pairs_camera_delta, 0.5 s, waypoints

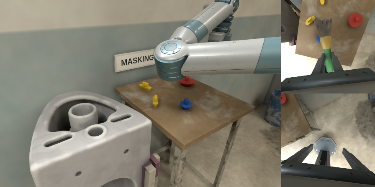R 759 -197 738, -2 88 47, 100 0 4, 128. L 304 -99 802, -3 88 48, 55 -38 74, 28. Base. Camera 476, 2 -88 -47

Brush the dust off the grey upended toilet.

R: position x=+0 y=+0 z=+0 | L: position x=+2 y=-1 z=+2 rotation rx=+0.3 ry=+0.7 rz=+0.7 grip=-28 | base forward=+0 left=+0 turn_left=+0.0
